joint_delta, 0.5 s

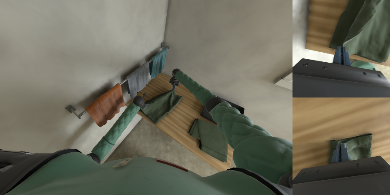R joints 52 19 -58 50 48 -85 61, 949 -238 855, -6 -10 -99, -58 -81 12, 4. L joints 4 14 -28 112 5 -86 -5, 651 98 886, 40 -4 -91, -54 -82 -20, 3. Torso joints 933. Base. Head 6 52. Camera 140 7 1685, 61 6 -79, 10 -100 0

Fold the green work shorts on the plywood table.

R507467495434490524482496 L508505503443510527488503 B500500500
